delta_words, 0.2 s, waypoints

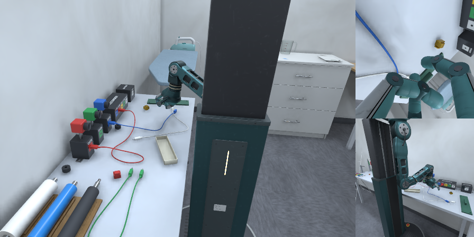R -54 510 1158, -36 76 55, -27 -65 71, 30, tips 0 30 106, 17 10 153, -17 10 153. Base. Camera 596, 2 45 89, 100 -4 0

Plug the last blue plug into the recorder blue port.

R right 17 up 1 away 30 tipnear 2 cw 17 open 1i500500500m500500500
